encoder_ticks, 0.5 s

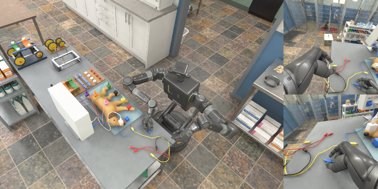R joints 99 24 -96 122 -151 70 -40, 496 81 24, 17 68 -71, 97 -25 0, 10, tips 15 29 125, 15 64 125, 6 44 74, -10 40 66, -22 40 59. L joints 113 79 -64 113 93 -71 72, 504 301 252, 23 -63 -74, -94 -34 0, 10, tips 15 -29 125, 15 -64 126, 6 -44 74, -10 -40 66, -22 -39 60. Torso joints 150. Base. Camera 1150 591 1446, -47 -45 -76, -73 68 5
3176,2324,960,3433,328,2848,1595,10,15,29,125,15,64,125,6,44,74,-10,40,66,-22,40,59,3334,2946,1324,3330,3103,1241,2869,10,15,-29,125,15,-64,126,6,-44,74,-10,-40,66,-22,-39,60,150,0,0,2048

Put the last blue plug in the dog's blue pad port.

3161,2321,952,3427,306,2845,1601,9,15,31,125,15,64,125,6,44,75,-10,40,65,-21,39,59,3334,2946,1324,3330,3103,1240,2870,9,14,-29,124,16,-65,125,6,-44,74,-10,-40,66,-22,-39,60,150,0,0,2048
